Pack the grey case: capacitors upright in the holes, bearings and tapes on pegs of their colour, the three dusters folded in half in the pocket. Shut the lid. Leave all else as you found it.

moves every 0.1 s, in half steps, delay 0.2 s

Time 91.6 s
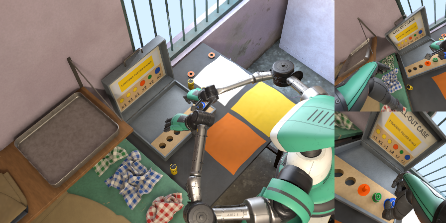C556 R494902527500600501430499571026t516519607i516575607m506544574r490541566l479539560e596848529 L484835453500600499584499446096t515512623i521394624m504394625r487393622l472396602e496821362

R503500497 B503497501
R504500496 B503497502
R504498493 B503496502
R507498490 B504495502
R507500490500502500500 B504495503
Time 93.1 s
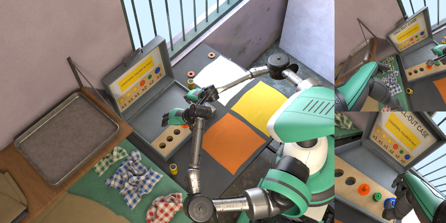C556 R494902527500600500429500571026t516519607i516575607m506544574r490541566l479539560e592848541 L481835460500600499586499449096t515512623i521394624m504394625r487393622l472396602e496821370

R511500486500502500500 B507492504
R509500486 B507492504
R509498486500502500500 B507492504
R510498485 B507492504
R510500485 B506492504
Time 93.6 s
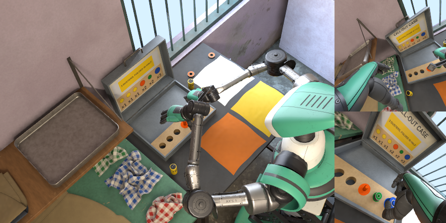C556 R494902527499600501429499571026t516519607i516575607m506544574r490541566l479539560e590849546 L480835464500600499587499450096t515512623i521394624m504394625r487393622l472396602e496821374

R509500489499502499500 B506493504
R509500489 B506493504
R507498488500502500500 B506494503
R506500489 B505494503
R506500489 B504495503
